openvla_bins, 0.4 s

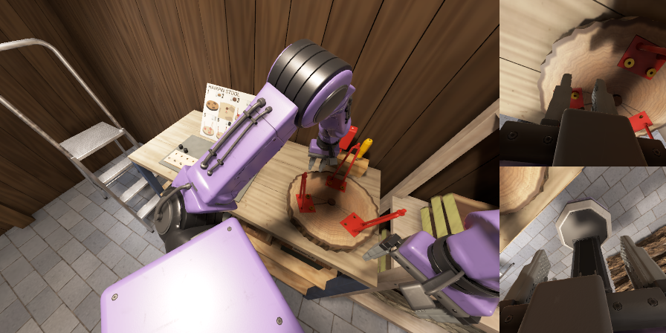R 283 219 323, 0 66 75, 53 64 -56, 94. L 268 1 679, 2 63 77, 96 19 -18, 29. Base. Head 58 49. Camera 664, 0 -66 -75

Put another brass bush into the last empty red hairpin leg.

128 128 128 128 128 128 255 43 106 142 126 104 100 80 128 128 128 128 128
